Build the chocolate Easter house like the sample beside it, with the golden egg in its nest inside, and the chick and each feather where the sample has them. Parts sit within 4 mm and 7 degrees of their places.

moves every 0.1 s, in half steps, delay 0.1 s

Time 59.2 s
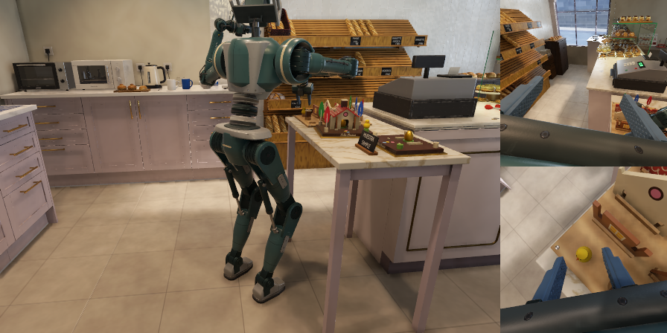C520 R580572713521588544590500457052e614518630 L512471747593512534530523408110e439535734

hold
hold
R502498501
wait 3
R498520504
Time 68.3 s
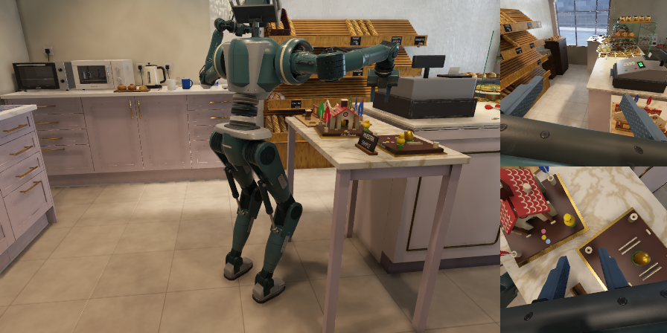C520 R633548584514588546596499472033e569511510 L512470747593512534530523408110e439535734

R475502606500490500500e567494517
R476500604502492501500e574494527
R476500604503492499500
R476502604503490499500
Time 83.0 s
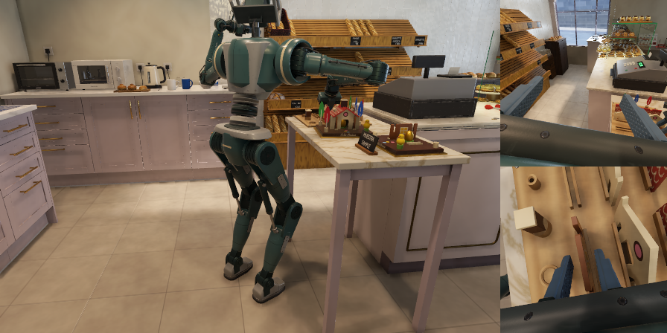C520 R602580677494586550599500512030e628521579 L512471747593512534530523408110e439535734

hold
hold
hold
hold
R500496500
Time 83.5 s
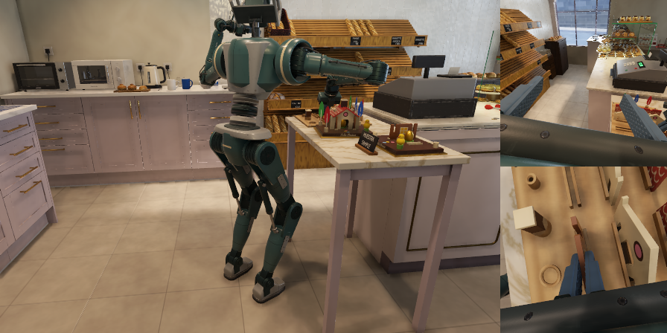C520 R602580677495587549599500512007e628521579 L512471747593512534530523408110e439535734

R502480496
R504458493500502500500e503476486
R510434480502508501500e501464471
R516416468500512500500e499460462
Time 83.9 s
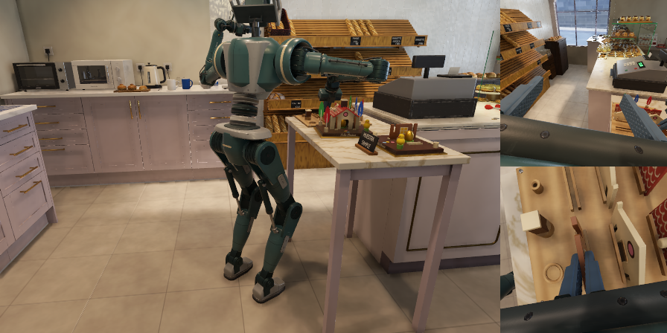C520 R603574676495587550599500510007e628519578 L512471747593512534530523408110e439535734

R521408461500514500500e496458454
R523404458500516500500
R526404452500518500500
R527412444500520500500
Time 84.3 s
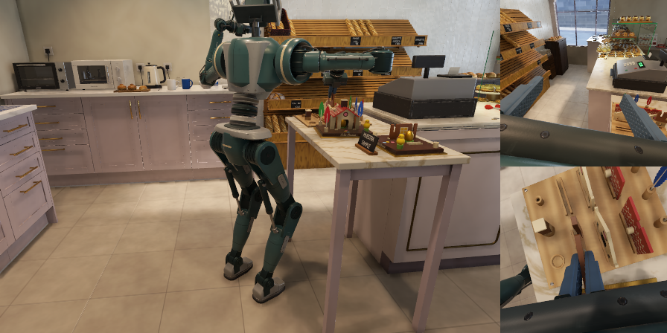C520 R608553667501586550600500499007e627510568 L512471747593512534530523408110e439535734

R535430433500524500500
R542450418500530500500
R548472408500534500500
R550492402499534502500
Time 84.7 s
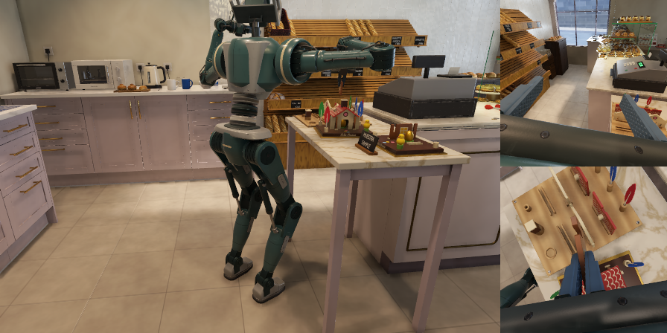C520 R617539648513586549597500475007e619506548 L512471747593512534530523408110e439535734

R553506401499536502500
R552516403498536499500
R550522402498536499500
R550524402500536500500
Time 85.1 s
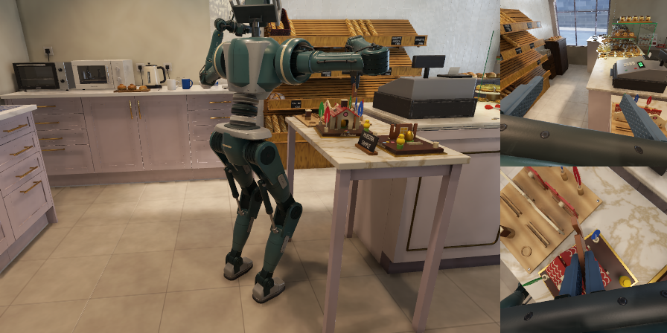C520 R627541629524586544588500453007e609508534 L512471747593512534530523408110e439535734

R548524401500534500500e427512440
R548524401498534499500e429516450 Le496498498
R550522402498536499500
R548522401500536500500
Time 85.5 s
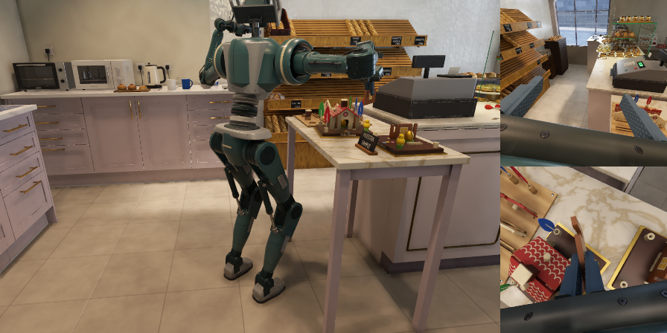C520 R638546607535586536573500431007e593511520 L512470747593512534530523408110e439535734

R548524399500536500500
R548522401498534499500e449502477
R548524401498534499500e460506487
R548524401500536500500e462504486
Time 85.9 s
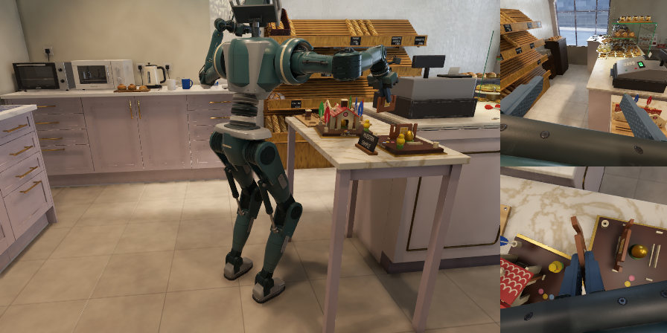C520 R649552585543587526552499415007e580511513 L512471747593512534530523408110e439535734

R547524400500536500500e470498489
R547524400500536500500e478500494
R546530402500534500500e487502498
R542538409498532499500e496504500
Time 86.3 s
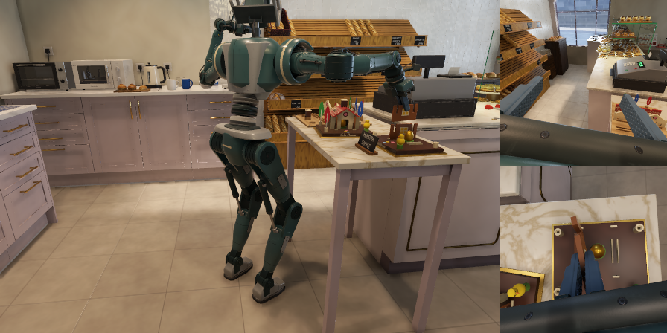C520 R659557563548587513527500404007e573512511 L512471747593512534530523408110e439535734

R529550436498522499500
R516554468500512500500
R505542489
R501528498
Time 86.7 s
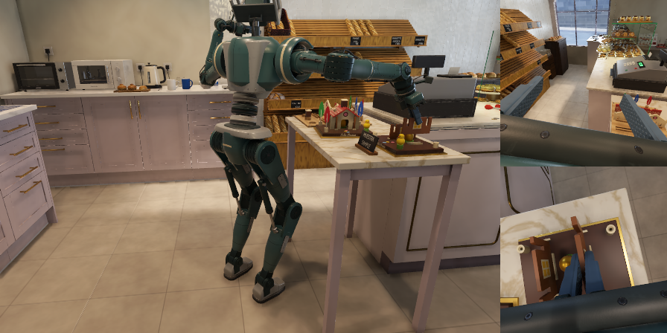C520 R665568551549587506513500401007e572512511 L512471747593512534530523408110e439535734

R500514500
hold
hold
hold
R500508500
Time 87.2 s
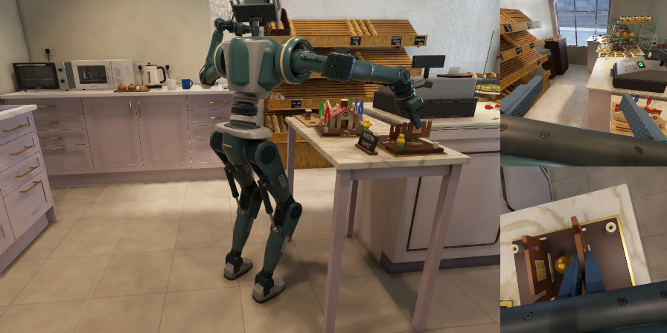C520 R665571551550587506513499401007e573512511 L512471747593512534530523408110e439535734

R500518500
R500524500
R500522500
R500516500
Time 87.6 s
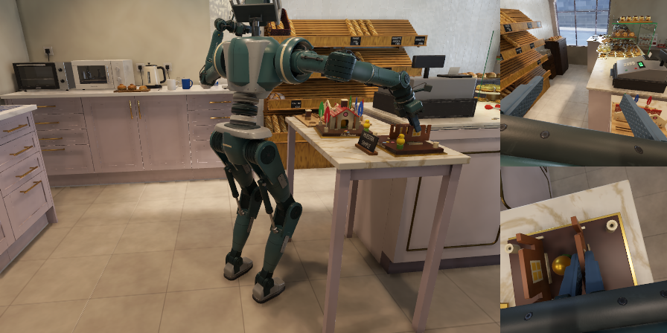C520 R665575551550587506513499401007e574512511 L512471747593512534530523408110e439535734

R500512500
R500508500
R500504500500500500513
R500502500
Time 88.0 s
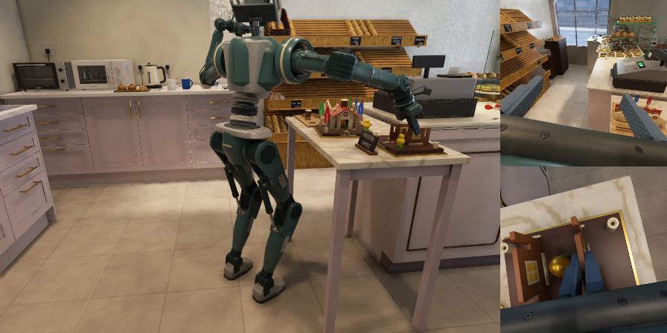C520 R665577551550587506513499401007e574512511 L512471747593512534530523408110e439535734

hold
hold
R498496499
R494476499
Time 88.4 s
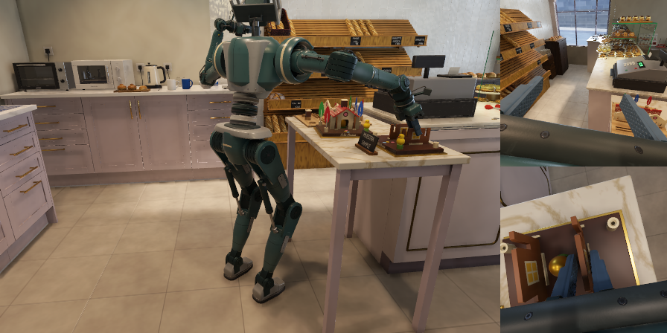C520 R665577551550587506513499401020e574512511 L512471747593512534530523408110e439535734

R487454503e481502493
R481442524500494500500e487504496 Le499500502
R479440552498486499500e498500499
R479442574500480500500e515498505
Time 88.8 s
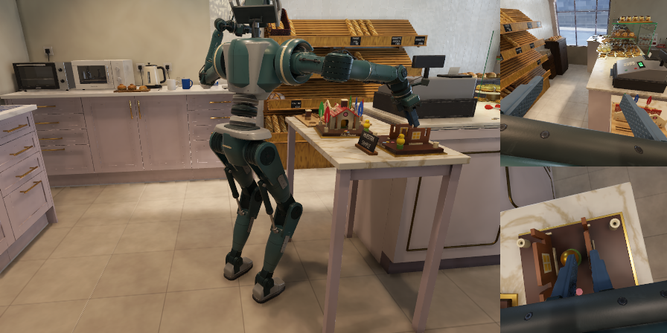C520 R662567555550586508516499401020e571513510 L512470747593512534530523408110e439535734

R475450588499476502500
R475456597500474500500
R473464600500474500512
R472472602500472500500
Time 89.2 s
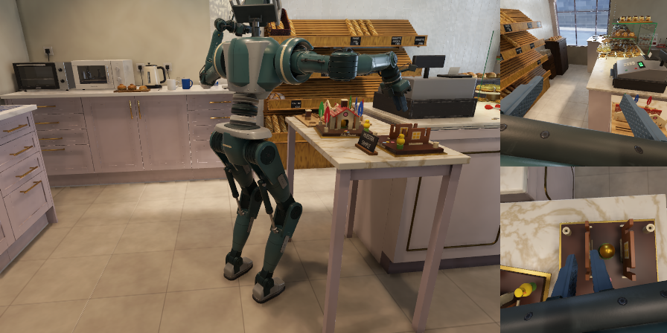C520 R656555577547587517536499407025e579511513 L512471747593512534530523408110e439535734

R471478604499472502500e556504523
R470484606499472502500
R470488606500470500500
R469494605500470500500
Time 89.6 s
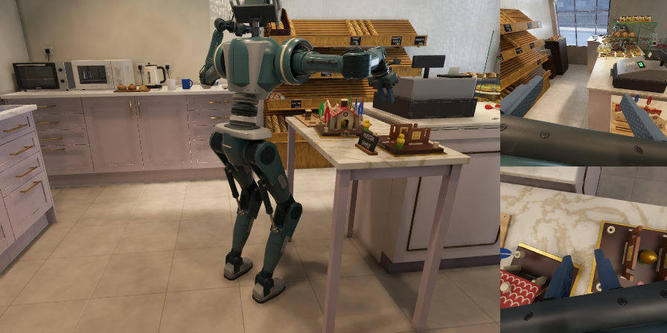C520 R650552597543587525553498415032e589511517 L512471747593512534530523408110e439535734

R469496605502472501500
R469498605501472503500
R469500605499470502500
R470500606500470500500
